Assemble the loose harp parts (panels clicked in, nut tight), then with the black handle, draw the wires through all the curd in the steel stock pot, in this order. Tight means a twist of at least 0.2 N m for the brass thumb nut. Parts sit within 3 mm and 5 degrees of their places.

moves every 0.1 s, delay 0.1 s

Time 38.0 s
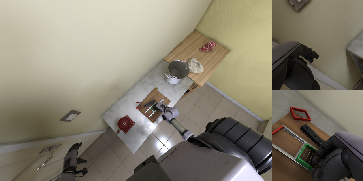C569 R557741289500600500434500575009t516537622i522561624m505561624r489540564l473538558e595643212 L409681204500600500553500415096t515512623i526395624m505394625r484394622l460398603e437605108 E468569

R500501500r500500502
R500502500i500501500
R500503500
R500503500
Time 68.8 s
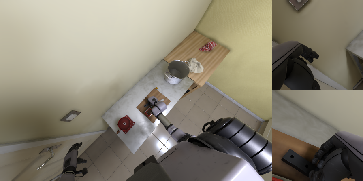C569 R538741305500600500450500586010t515531624i521557625m505556624r489540567l473537560e576650221 L409681204500600500553500415096t515512623i526395624m505394625r484394622l460398603e437605108 E468569

Rt500502500i500498500m500501501r500500499l500500499
R500500500t500503499i500497499m500499499r500500497l500500498
Rt500503499l500500497
Rm500499500r500500497
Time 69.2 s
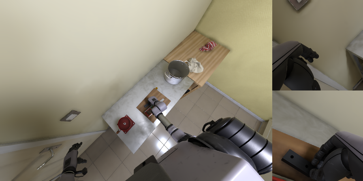C569 R538740305500600499450500586005t515535624i521555625m505555624r489540565l473537558e576650220 L409681204500600500553500415096t515512623i526395624m505394625r484394622l460398603e437605108 E468569

Rt501508498i500497499m500496499r500501498l500501498
R500501501t500499501i500502501m500501501r500500503l500500503
R499501503i500502501l500500503
R498500504t500506498i500497499m500498499r500500501l500500501
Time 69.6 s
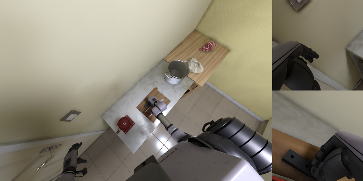C569 R538741305500600499450500586001t516538623i521554625m505553624r489540565l473538558e575650221 L409681204500600500553500415096t515512623i526395624m505394625r484394622l460398603e437605108 E468569

R498501504t501513495i499493497m500495497r500500497l500500497
R497501504t501512496i500495498m500495498
R497499504t501507498m500498499r500500497l500500498
R499496502t500494503i500504502m500506503r500500503l500500503
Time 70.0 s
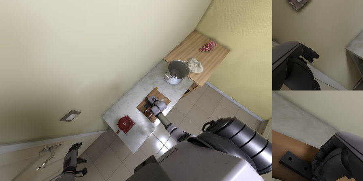C569 R537741307500600499450500586000t515543622i521553624m505551623r489540562l473538556e575651222 L409681204500600500553500415096t515512623i526395624m505394625r484394622l460398603e437605108 E468569

R500493500i500504501
R500492500m500504502
R500492500
hold
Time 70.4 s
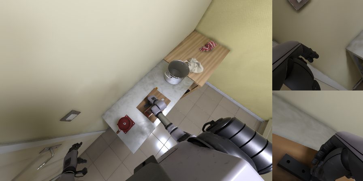C569 R537738307500600499450500586004t515537624i521556625m505556625r489540566l473538559e575650221 L409681204500600500553500415096t515512623i526395624m505394625r484394622l460398603e437605108 E468569

hold
hold
R499500501t500499500i500501500m500501500
R498501501501500500500t500496500i500504500m500505500
Rt500492500i501508500m500508500
